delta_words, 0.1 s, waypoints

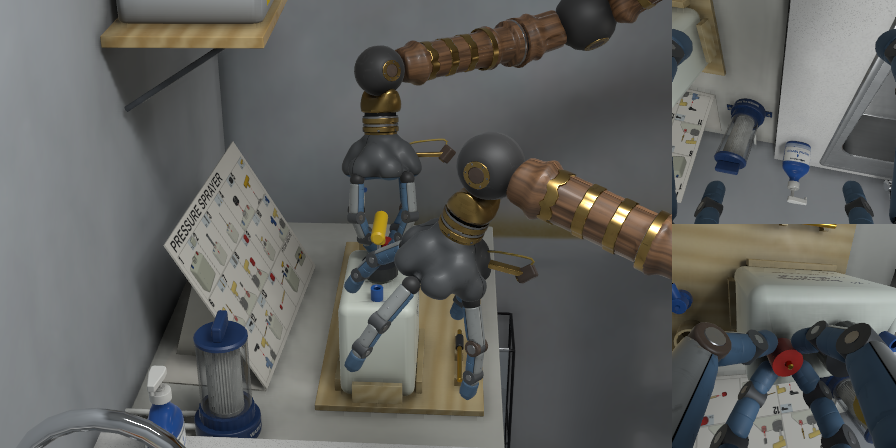R 54 876 1651, 0 95 -32, -71 -22 -66, 25, tips 0 -22 179, 23 0 179, 1 23 179, -22 1 179. L 77 816 1273, -33 93 15, 66 34 -67, 195, tips 0 110 179, 110 0 179, 0 -110 179, -110 0 179. Base. Camera 1084, -1 45 89, 100 3 0

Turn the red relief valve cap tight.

R right 0 cw 32 close 16t500509494i485501492m499484491r514498492 L near 1 ccw 1i500500500r500500500 B500500500
